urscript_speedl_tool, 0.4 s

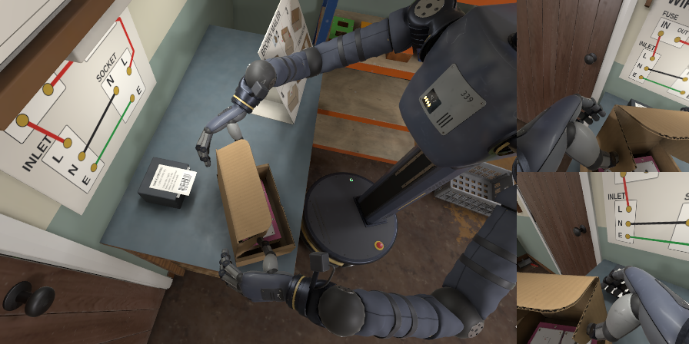R -58 568 328, 7 73 -67, -99 -3 -14, 63, tips 15 7 125, 21 85 126, 4 86 125, -12 86 121, -28 88 109. L 0 570 108, -32 57 75, 93 2 38, 63, tips 14 -7 125, 21 -85 125, 4 -85 125, -13 -86 122, -28 -88 110. Base. Camera 751, 5 89 46, 100 -5 0

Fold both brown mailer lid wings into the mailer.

speedl(in_tool([0.012, 0.004, 0.010, 0.12, -0.01, -0.13]), a=5) # right
rq_move(85) # right
set_thumb([0.000, 0.000, 0.000]) # right
set_index([0.000, 0.000, 0.000]) # right
set_middle([0.000, 0.000, 0.000]) # right
set_ring([0.000, 0.000, 0.000]) # right
set_little([0.000, 0.000, 0.000]) # right
speedl(in_tool([0.010, -0.002, 0.013, -0.17, 0.00, 0.11]), a=5) # left
rq_move(87) # left
set_thumb([0.001, -0.003, -0.003]) # left
set_index([0.000, 0.000, 0.000]) # left
set_middle([0.000, 0.000, 0.000]) # left
set_ring([0.000, 0.000, 0.000]) # left
set_little([0.000, 0.000, 0.000]) # left
set_base([0.000, 0.000, 0.000])
